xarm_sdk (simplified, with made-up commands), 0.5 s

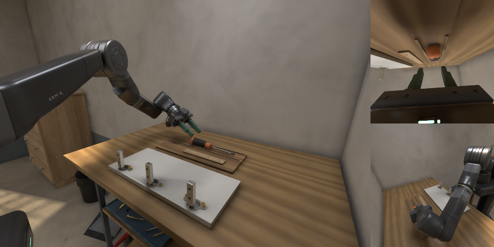R 725 193 874, 16 -83 -53, 98 19 -1, 44. Base. Camera 248 -323 1120, 61 74 -28, 77 -64 -1
arm.set_servo_cartesian([724.9, 193.3, 873.8, -179.3, 58.0, 101.5])
arm.set_gripper_position(340)
base.move(0.0, 0.0, 0.0)

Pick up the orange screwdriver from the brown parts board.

arm.set_servo_cartesian([733.6, 193.7, 873.6, -179.8, 60.1, 104.0])
base.move(-0.2, 0.0, 0.0)
